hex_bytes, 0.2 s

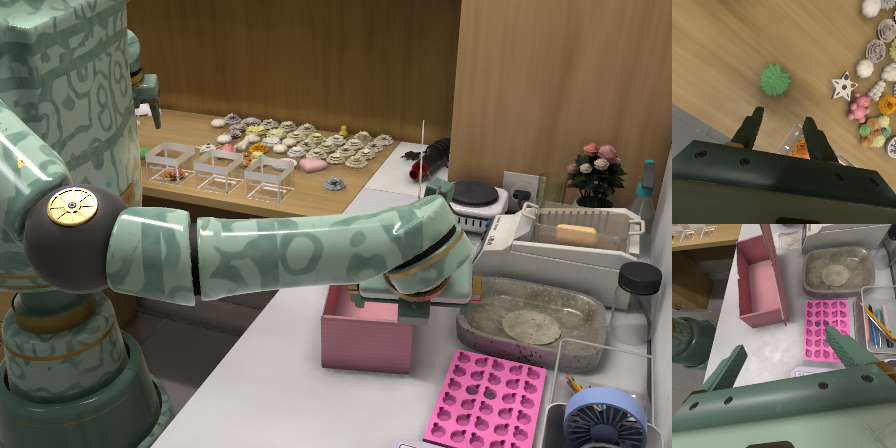R 88 470 690, 7 74 66, 99 1 -11, 110. L -448 578 1579, 4 94 33, 100 -6 5, 55. Camera 684, 0 47 88, 100 0 0

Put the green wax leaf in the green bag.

80080080080080080000087276B88178F94C9437EE
